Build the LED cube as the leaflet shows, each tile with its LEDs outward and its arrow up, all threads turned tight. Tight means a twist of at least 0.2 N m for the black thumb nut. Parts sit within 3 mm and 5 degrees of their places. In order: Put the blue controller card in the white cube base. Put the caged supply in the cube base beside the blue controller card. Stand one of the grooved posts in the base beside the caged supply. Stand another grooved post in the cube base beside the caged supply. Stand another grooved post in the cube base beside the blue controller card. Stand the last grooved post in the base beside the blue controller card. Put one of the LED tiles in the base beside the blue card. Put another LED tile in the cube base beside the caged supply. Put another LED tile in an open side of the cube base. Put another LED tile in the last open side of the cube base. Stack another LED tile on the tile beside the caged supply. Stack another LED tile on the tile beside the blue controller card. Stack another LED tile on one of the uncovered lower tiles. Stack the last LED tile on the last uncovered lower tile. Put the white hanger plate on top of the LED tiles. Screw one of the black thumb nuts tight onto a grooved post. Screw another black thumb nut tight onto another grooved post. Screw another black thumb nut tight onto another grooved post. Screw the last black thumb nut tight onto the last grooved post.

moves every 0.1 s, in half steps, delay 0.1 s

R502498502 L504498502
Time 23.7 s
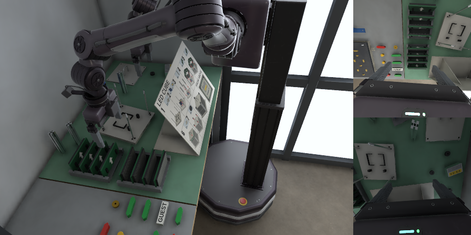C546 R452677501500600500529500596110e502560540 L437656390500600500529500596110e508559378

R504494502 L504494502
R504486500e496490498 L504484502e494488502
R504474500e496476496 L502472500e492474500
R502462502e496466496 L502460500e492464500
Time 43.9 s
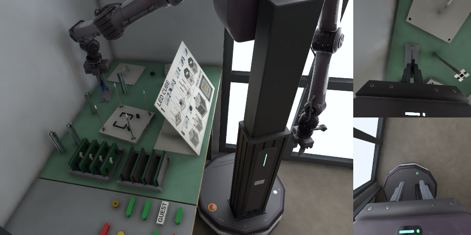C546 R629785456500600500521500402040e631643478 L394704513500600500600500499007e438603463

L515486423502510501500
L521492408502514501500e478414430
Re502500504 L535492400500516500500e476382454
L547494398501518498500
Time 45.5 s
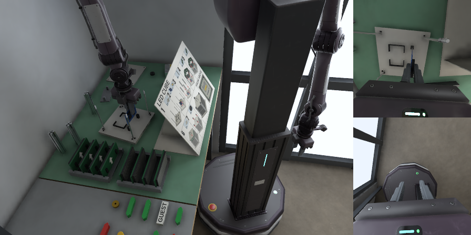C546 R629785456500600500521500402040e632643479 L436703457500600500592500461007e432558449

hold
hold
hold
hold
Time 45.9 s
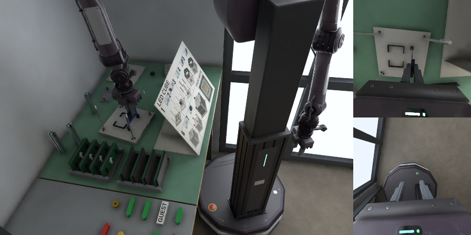C546 R629785456500600500521500402040e632643479 L437704457500600500592500461007e431559449

L500500500
L499500502
hold
hold
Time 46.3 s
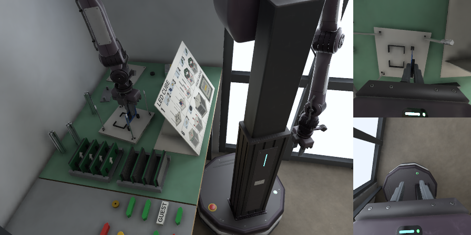C546 R629785456500600500521500402040e632643479 L436704457500600500592500461007e431559449

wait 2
L504502498
L504506498
L501508498
L501508498
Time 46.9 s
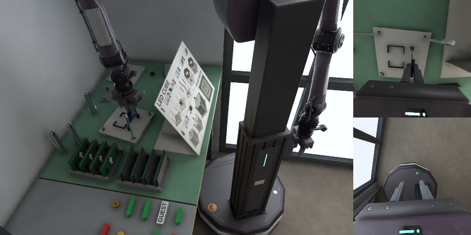C546 R629785456500600500521500402040e632643479 L436705457500600500592500461007e431560449

L503508499
L502508501
L502508501
L502508501
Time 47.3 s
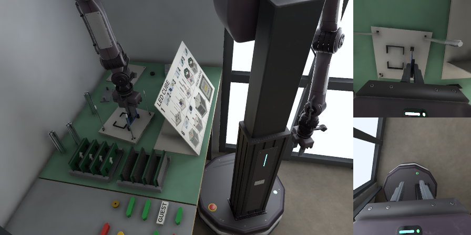C546 R629785456500600500521500402040e632643479 L436707457500600500592500461007e431562448

L503510499
L503510499
L501508498
L501508498
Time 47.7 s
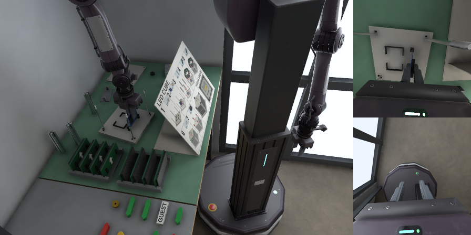C546 R629785456500600500521500402040e632643479 L436710457500600500592500461007e431565447

L503510499
L503508499
L501502498500500500500
L501498498
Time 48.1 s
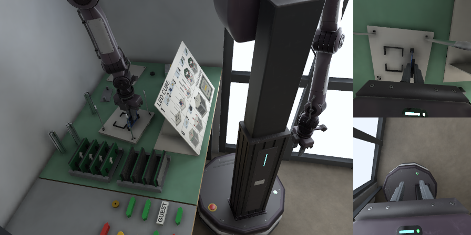C546 R629785456500600500521500402040e632643479 L436711457500600500592500461007e431567446

hold
hold
hold
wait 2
L503498499500500500514
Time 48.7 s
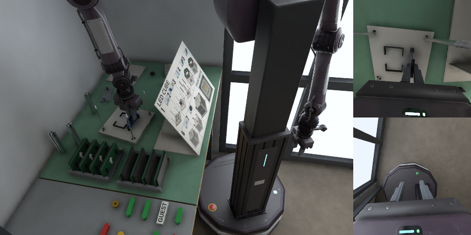C546 R629785456500600500521500402040e632643479 L436711457500600500592500461007e431567446

hold
hold
hold
hold
L500500500
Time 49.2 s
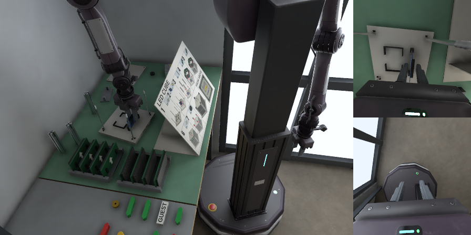C546 R629785456500600500521500402040e632643479 L436711457500600500592500461021e431567446

hold
hold
L503498499
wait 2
L501486498500500500540
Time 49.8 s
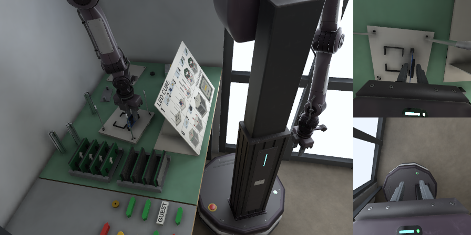C546 R629785456500600500521500402040e632643479 L436711457500600500592500461021e431567446

L503470499500500500540
L510458506500500500540
L520454518500498500540
L537462540500494500534
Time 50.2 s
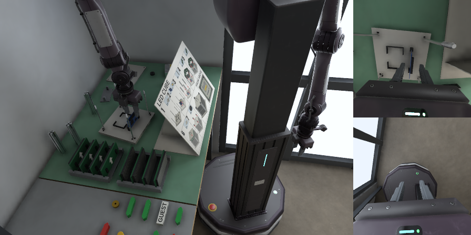C546 R629785456500600500521500402040e632643479 L437704458500600500592500461045e431561448

L556478563500490500500
L566490577500488500500
L568498586500488500500
L565504591500488500500
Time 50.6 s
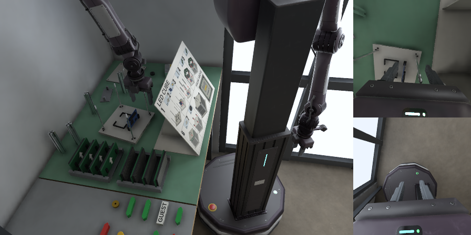C546 R629785456500600500521500402040e632643479 L450700473500600500595500468072e431560448

L562506596500486500500
L556508599500486500500
L551510599500486500500
L546512600499486502500
